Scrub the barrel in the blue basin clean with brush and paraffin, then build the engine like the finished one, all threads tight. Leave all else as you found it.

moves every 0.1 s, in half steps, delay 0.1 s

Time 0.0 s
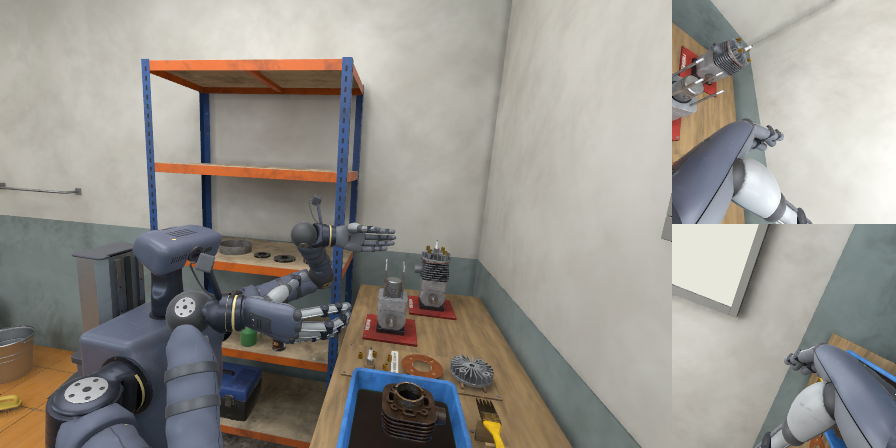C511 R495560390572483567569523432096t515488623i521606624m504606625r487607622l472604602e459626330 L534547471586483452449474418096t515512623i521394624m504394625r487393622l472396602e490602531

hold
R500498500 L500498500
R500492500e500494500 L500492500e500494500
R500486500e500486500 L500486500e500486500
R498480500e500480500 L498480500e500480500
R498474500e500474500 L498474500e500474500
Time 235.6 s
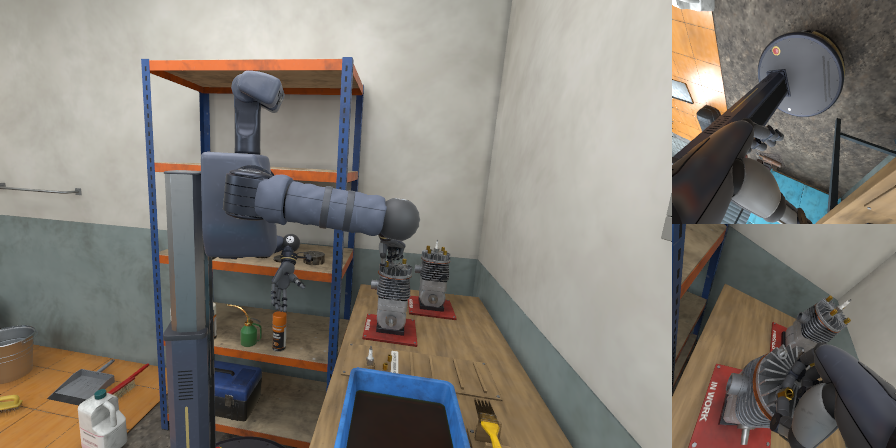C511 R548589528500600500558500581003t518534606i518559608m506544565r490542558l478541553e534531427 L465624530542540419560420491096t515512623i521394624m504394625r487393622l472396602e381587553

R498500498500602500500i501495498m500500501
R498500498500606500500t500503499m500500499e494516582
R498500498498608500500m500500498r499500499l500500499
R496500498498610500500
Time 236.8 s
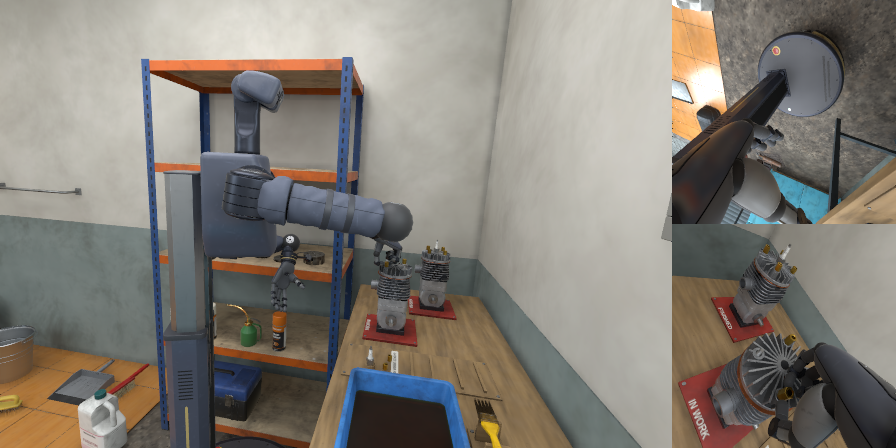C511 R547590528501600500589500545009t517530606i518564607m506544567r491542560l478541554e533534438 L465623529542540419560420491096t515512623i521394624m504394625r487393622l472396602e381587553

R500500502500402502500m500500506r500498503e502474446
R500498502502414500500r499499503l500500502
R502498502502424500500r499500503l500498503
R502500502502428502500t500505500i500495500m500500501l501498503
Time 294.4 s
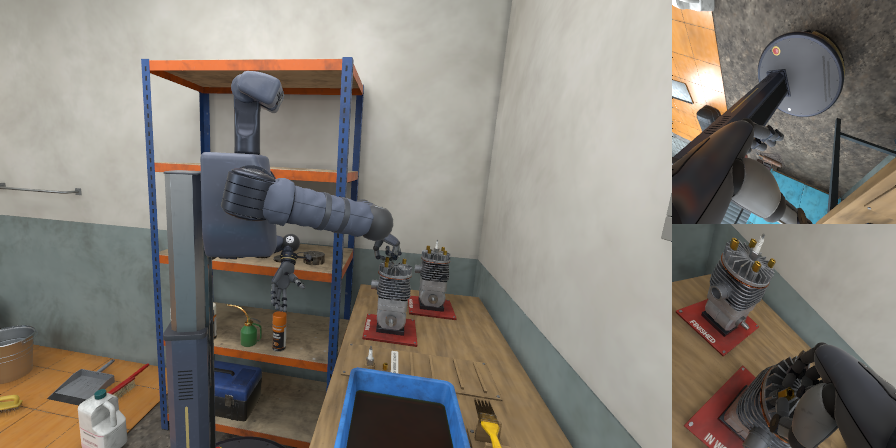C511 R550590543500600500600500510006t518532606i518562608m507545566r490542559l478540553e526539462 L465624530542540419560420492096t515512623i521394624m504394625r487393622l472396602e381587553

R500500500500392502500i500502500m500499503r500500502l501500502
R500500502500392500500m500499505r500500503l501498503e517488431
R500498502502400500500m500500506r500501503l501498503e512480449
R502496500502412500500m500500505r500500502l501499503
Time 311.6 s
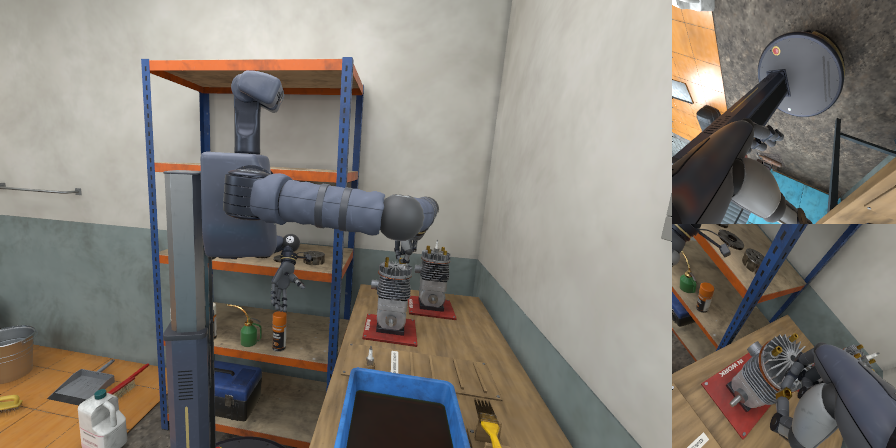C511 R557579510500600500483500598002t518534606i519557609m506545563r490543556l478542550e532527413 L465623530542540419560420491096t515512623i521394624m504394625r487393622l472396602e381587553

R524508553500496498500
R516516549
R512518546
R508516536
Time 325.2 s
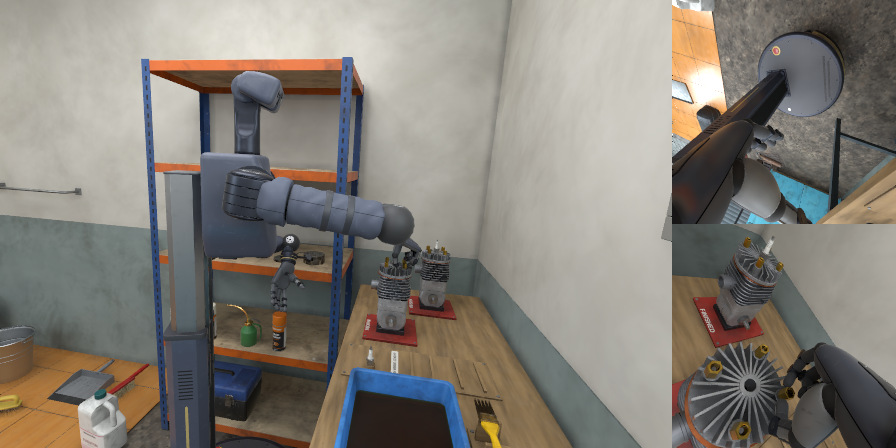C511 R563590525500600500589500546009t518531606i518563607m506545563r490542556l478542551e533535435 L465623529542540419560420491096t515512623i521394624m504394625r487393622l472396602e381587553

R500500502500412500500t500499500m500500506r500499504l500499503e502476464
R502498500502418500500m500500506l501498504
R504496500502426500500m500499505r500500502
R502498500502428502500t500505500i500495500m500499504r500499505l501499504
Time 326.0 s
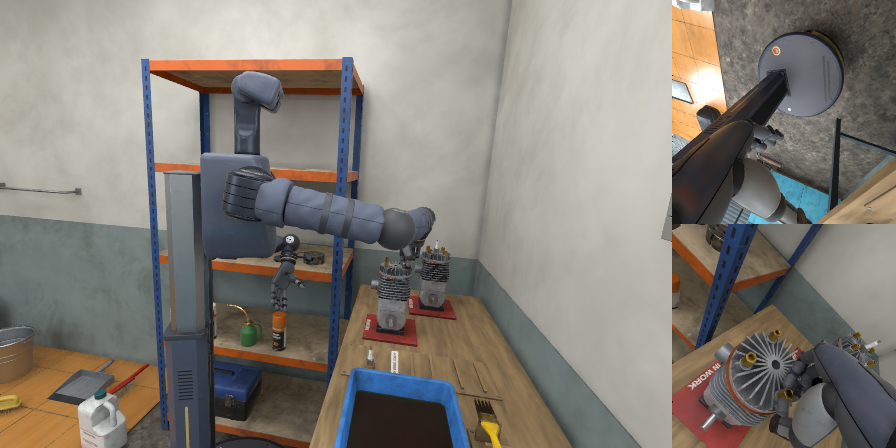C511 R563589525500600500490500600004t518533607i518560608m507543574r490540566l479539560e533537430 L465623529542540419560420491096t515512623i521394624m504394625r487393622l472396602e381588553

R500500502500496500500t501504497i501496498m500500497r500500497l501500497
R500500498498534500500t501506497i501495498e503482478
R500500498498562500500m500500497r500500497l501501497
R500500498500570498500t500506498i501494498m500500497r500500497l501500497
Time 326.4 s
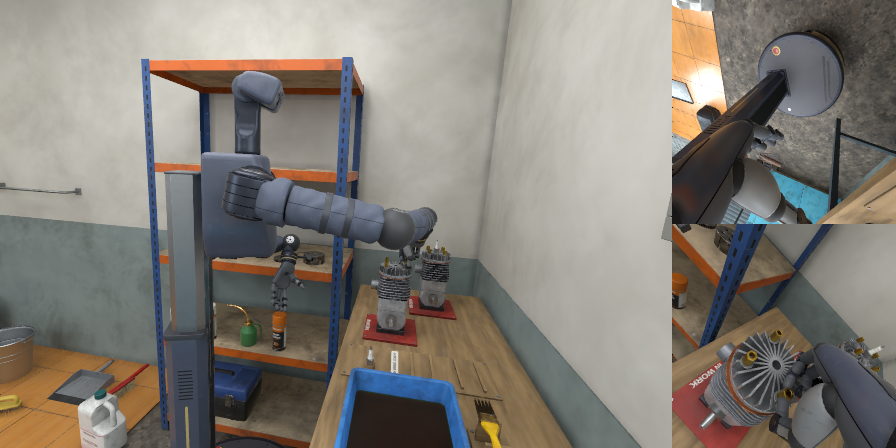C511 R563589525500600500498500600003t518533605i519558607m507543572r490540563l479539557e533537431 L465623530542540419560420491096t515512623i521394624m504394625r487393622l472396602e381587553

R498500498500572498500t500506498m500500497l500500498e503478478
R498500500500572500500t500506498m500500497r500501497l500500498
R498500500500574502500m500500497l500501498
R498500498500580500500t501505498i501495498m500500497r500501497l500501498
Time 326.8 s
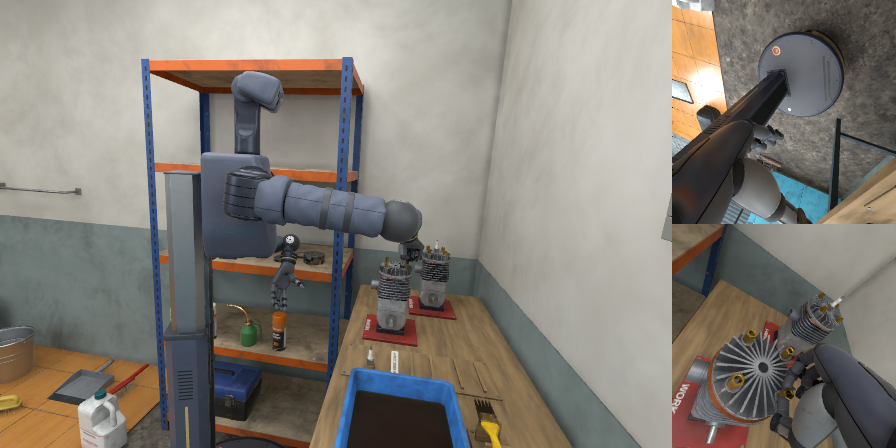C511 R563589525500600500550500587002t518534606i519558607m507543568r490540559l479540554e534532426 L465624530542540419560420492096t515512623i521394624m504394625r487393622l472396602e381587553

R498500500500586500500t500504498m500500497l500501498
R498500500500594500500t500503499i500496498m500500497r500501498l500501498
R498500500498604500500t500502499m500501498
R498500500498608500500i500497498m500501500r500502500l500501500e492506590
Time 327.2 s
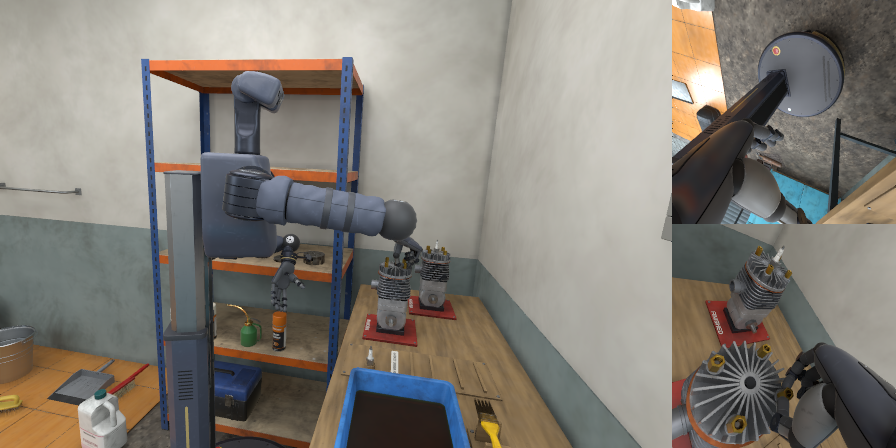C511 R563589525500600501593500537002t518534606i518558608m507544564r490541557l478541552e534532433 L465623529542540419560420491096t515512623i521394624m504394625r487393622l472396602e381587553

R498500500498608500500t500502499r500501501l500500501
R496500500498578500500t500501500i500499500
R496500500498534500500t500499500i500500501m500499500r500499500l500500499
R498502498498476500500t500498500i500501500r500499499l500500499
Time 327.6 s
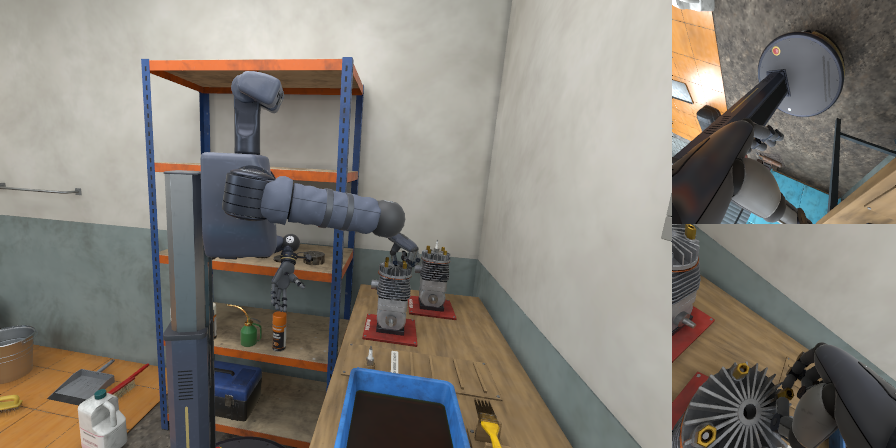C511 R563589525500600501596500473004t517533606i518559608m507544564r490542557l478541552e531534450 L465624530542540419560420492096t515512623i521394624m504394625r487393622l472396602e381587553

R500502498498424502500t501497501i500502499e513490433
R500500496500398502500t500496500i499504499
R500500498500392500500t500498500e510484413
R500500500500398500500i500503500m500500503r500499502l500500501
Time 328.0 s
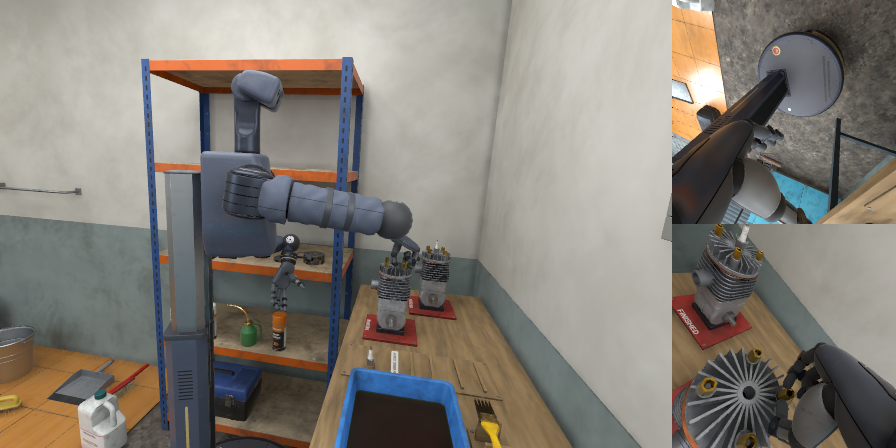C511 R563590525499600500596501529009t518530607i518563608m507544564r490541556l478541551e533533439 L465624529542540419560420491096t515512623i521394624m504394625r487393622l472396602e381587553

R502498502502408500500i500501500m500500506r500499506l500500503e502484444
R502498502502416500500m500500506l501499503
R502498500502424500500m500500506l501498505
R502498500502428500500r500500502l501499504
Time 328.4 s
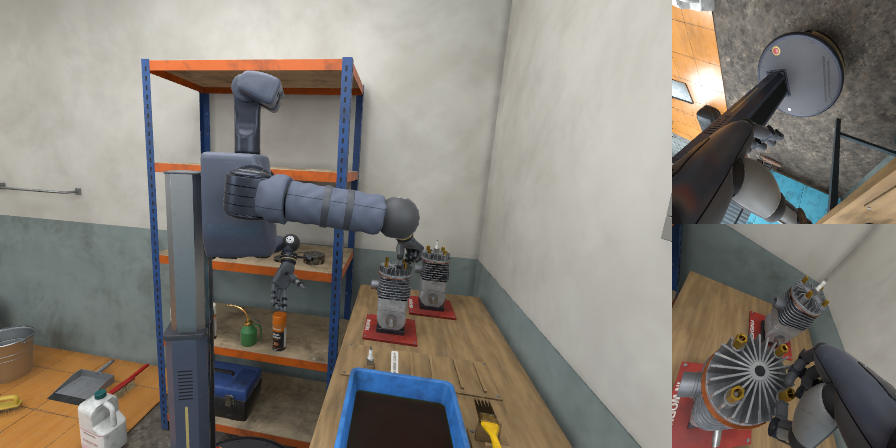C511 R563590525500600499556500583009t517530607i518564608m507543570r490540562l478540554e534530427 L465624530542540419560420492096t515512623i521394624m504394625r487393622l472396602e381587553

R502498500500430500500t500504500i500496500m500500503r500500504l501499505
R502500502500428500500t500505500i500495500
R500500502500426500500
R498498502502432500500t500500499i500500499e496536540
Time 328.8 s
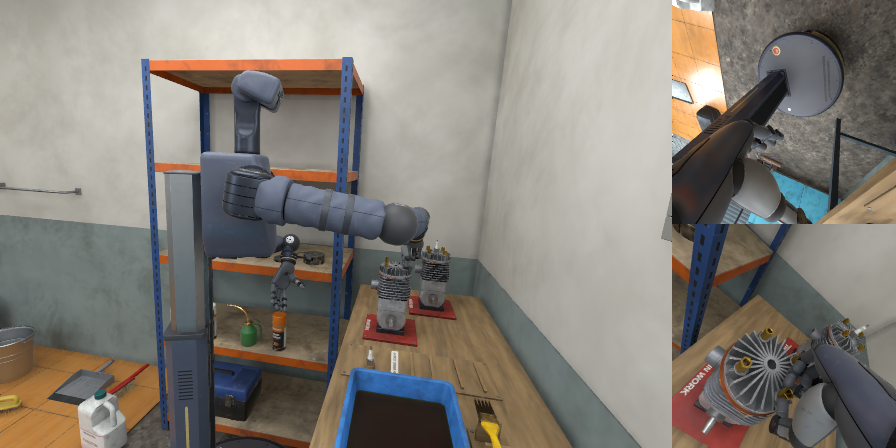C511 R563589525500600500505500600004t518533607i518560608m507543574r490540566l479539560e533533428 L465623529542540419560420491096t515512623i521394624m504394625r487393622l472396602e381587553

R498500502502458500500t500502498i500498498m500500499r500500498l500500498
R498502502500492500500t501505497i501496498m500500497r500500497
R500500500498532500500t501506497i501495498l501500497
R500500500498562500500t501507497i501495498m500500497r500500497l501500497
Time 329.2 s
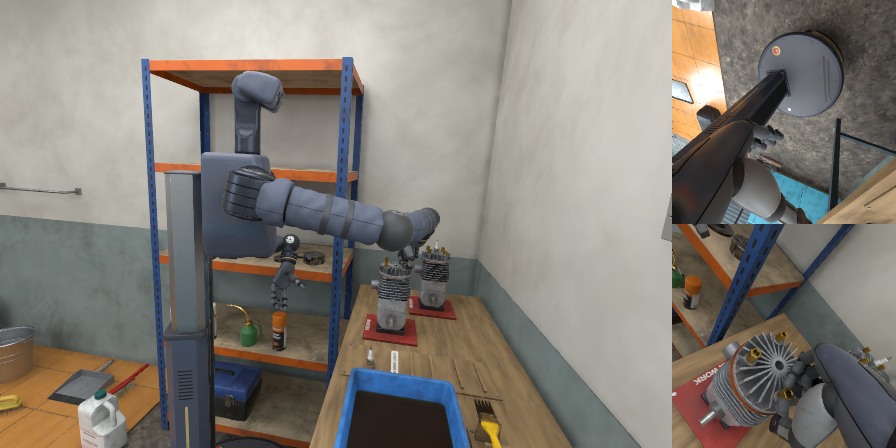C511 R563589526500600500485500599003t518533606i519558606m507543572r490540564l479539558e533538433 L465623530542540419560420491096t515512623i521394624m504394625r487393622l472396602e381587553

R500498498500572500500t500507497m500500497r500500497
R498498498500574500500i501495498m500500497r500500497l500500498e501484474
R498500500500576500500i501494498m500500497r500500497l500500498
R498500500500578500500i501493497m500500497l500500498
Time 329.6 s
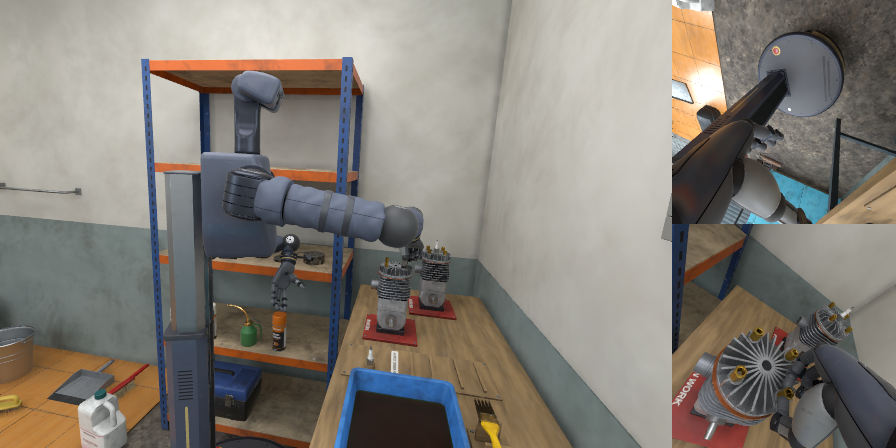C511 R563589525500600500538500592002t518534606i519559607m507543568r491540560l479539555e533534426 L465623530542540419560420492096t515512623i521394624m504394625r487393622l472396602e381587553

R498500500500584500500m500500497r500501497l500501498
R498500500500590500500
R498500500498598500500t500505498i501495497m500501498l500501498e498508558
R498500500498604500500r499501499
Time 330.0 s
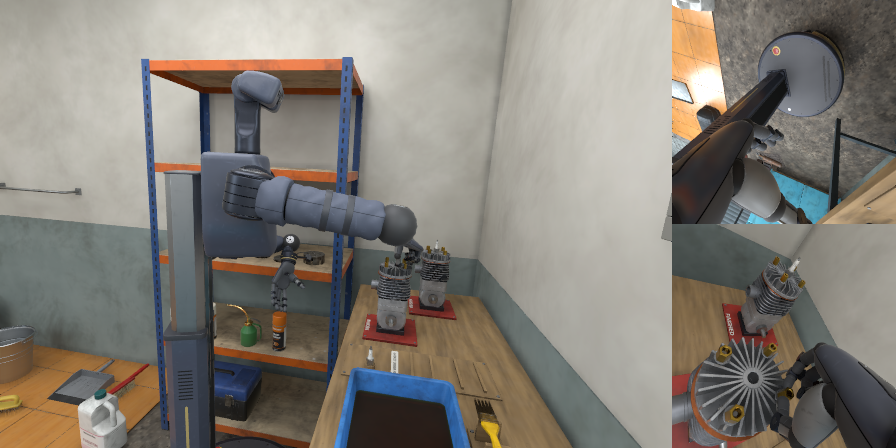C511 R563589525500600501586500551002t518534606i518559607m507543565r491541557l479540553e533534430 L465624530542540419560420491096t515512623i521394624m504394625r487393622l472396602e381587553

R498500500498608500500t500504499m500501498l500501499e490508593
R498500500498606500500t500503499i500496498m500501499
R498500500498570500500t500501499i500498499m500500501
R498500498498522502500t500500499i500501500r501499500l500499500
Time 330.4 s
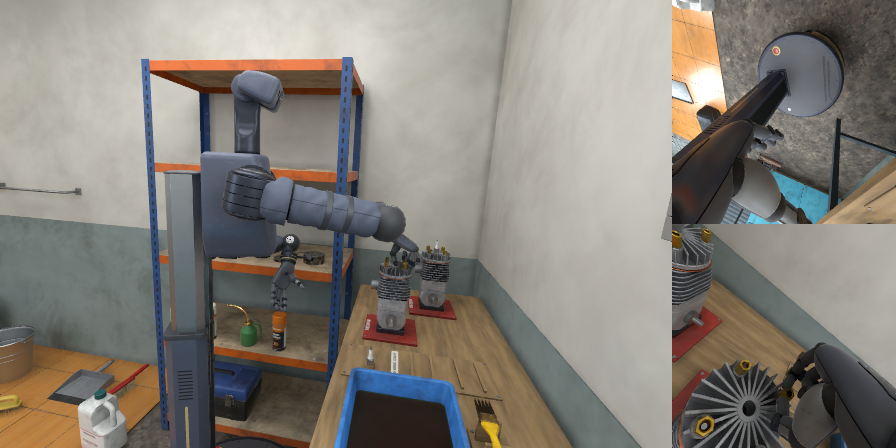C511 R563589525500600501599500483003t517534606i518559607m507545563r490542557l478541551e531537448 L465624530542540419560420491096t515512623i521394624m504394625r487393622l472396602e381587553

R498500498498464502500t501498500i500502500m500499501e509488470
R500500498500418500500t501496500i500503500
R500500496500396500500t500496500i500503500
R500500498500392500500t500498500m500500501r500500502l501500501e508490414
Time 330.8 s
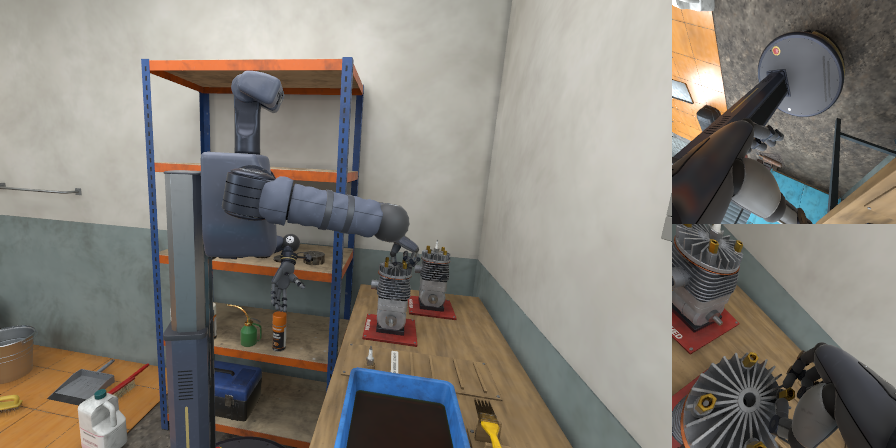C511 R563589525500600500599500513007t518531606i518562607m507544564r491541557l478540551e532536443 L465624530542540419560420492096t515512623i521394624m504394625r487393622l472396602e381587553

R502500500500400500500i500502500m500499505r499500504l501500503
R502500502500408500500m500500506r500499504l500499503e502482450
R500500502500414502500m500500506r499500505l500499505
R500498500502422502500m499500505r500500504
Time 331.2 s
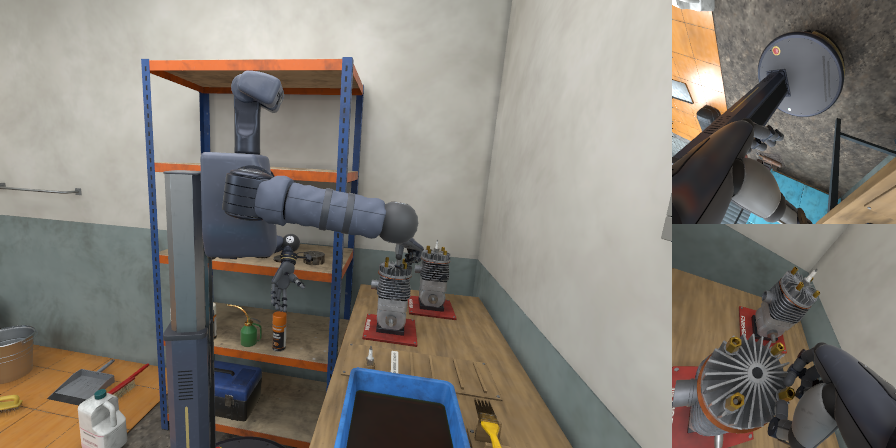C511 R563590525500600499565501576009t518530606i518564607m507543569r491540561l478539554e533533428 L465623530542540419560420491096t515512623i521394624m504394625r487393622l472396602e381587553

R502498500502426500500r500501503l500500503
R502498500502426500500t500505500i500495500m500500502r500500503l500500503
R502500502502426500500
R500502502500426500500
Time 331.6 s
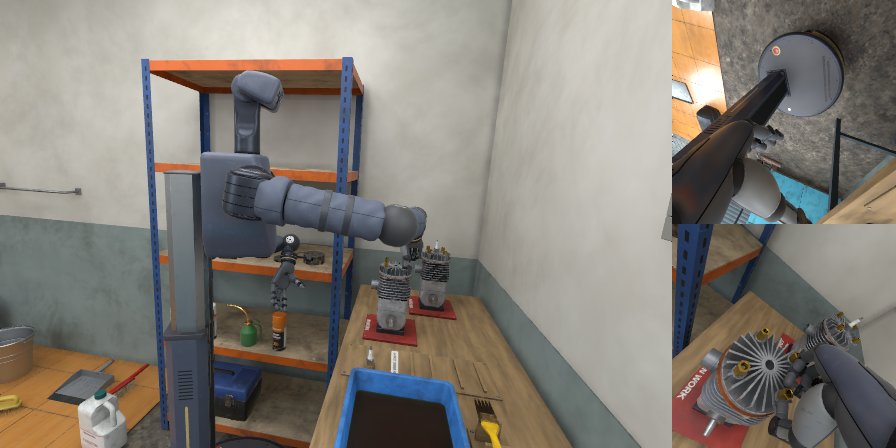C511 R563589525500600500514500599005t518532606i518562608m506543574r490540565l478539559e533534427 L465623529542540419560420491096t515512623i521394624m504394625r487393622l472396602e381587553

R498500502500442500500t500498500i500500499
R498500502500470500500t500501499i500498499m500500499r500500499l501500499e497518526
Rt500504498i501496498m500500497r500500497l501500497
Rt500506497i501495498
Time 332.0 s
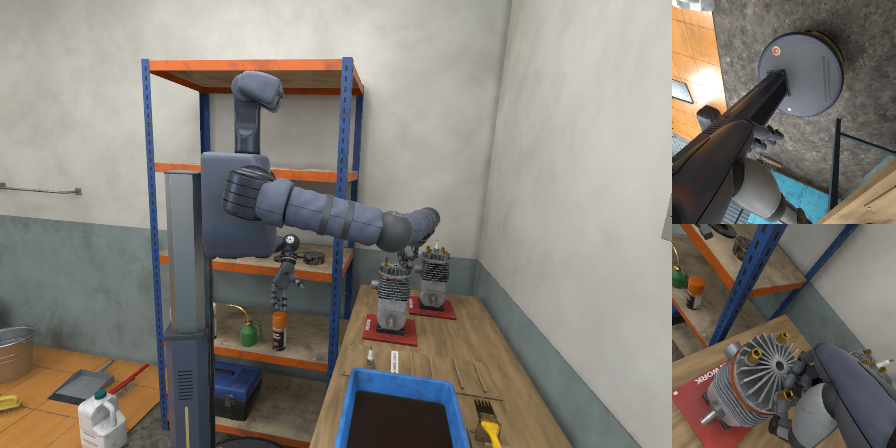C511 R563589526500600500480500598004t518532606i518559607m507543573r490540565l479539559e532539433 L465624530542540419560420491096t515512623i521394624m504394625r487393622l472396602e381587553

Rt500506497i501494498m500500497r500500497l501500497
R500498502500500500500t500504499i500496499m500500497r500500497l501501497
Rt500502500i500498500m500500497r500500497
R500500500500518500500t500502499m500500497r500500497l500500498
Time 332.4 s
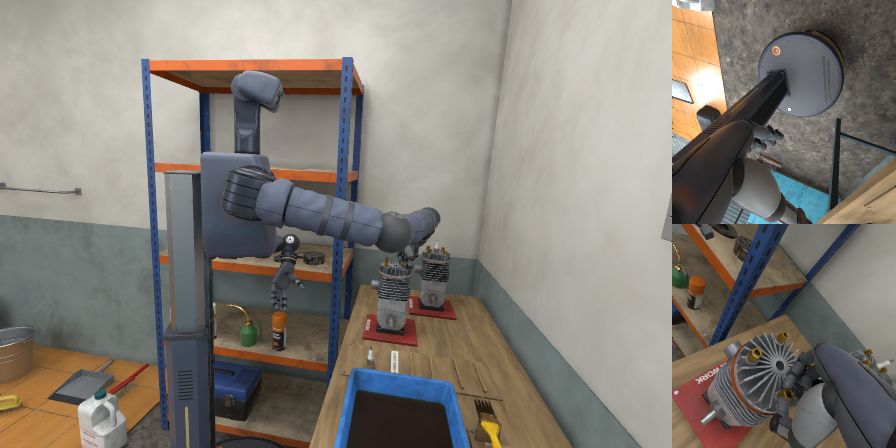C511 R563589526500600500480500598003t518533606i518558607m507543569r490540561l479540555e532539434 L465623529542540419560420491096t515512623i521394624m504394625r487393622l472396602e381587553

R500500500500548500500t500503499i501498499m500500497r500501498l500501498
R500500500500570500500t500503498m500501498
R500500500500576500500t500502499i500498499l500501499e501486466
R498500500500576500500m500501501r499501500l500500501
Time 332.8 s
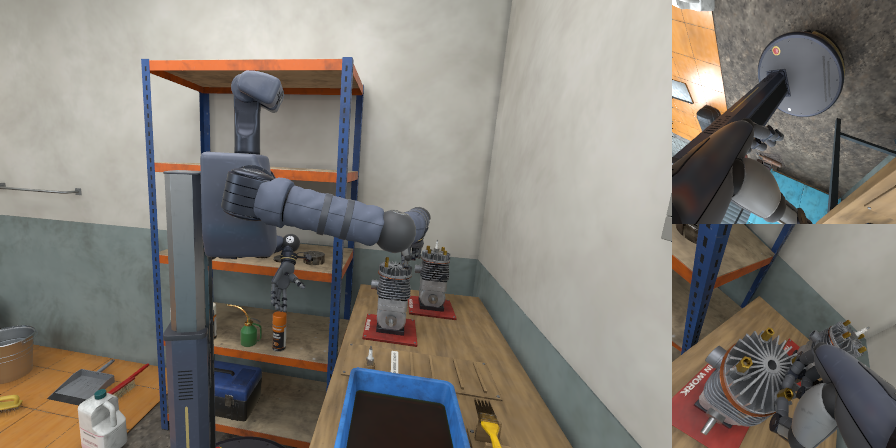C511 R563589525500600500518500598003t518533606i519559608m507544566r490541559l479541553e533538428 L465623529542540419560420491096t515512623i521394624m504394625r487393622l472396602e381587553

R500500500500576500500m500500501
R500500500500580502500t500503499i501497498
R500500498500588502500i501496498m500500499r500501499l500500499
R500500498500594500500t500504498m500500498r500501498l500501498
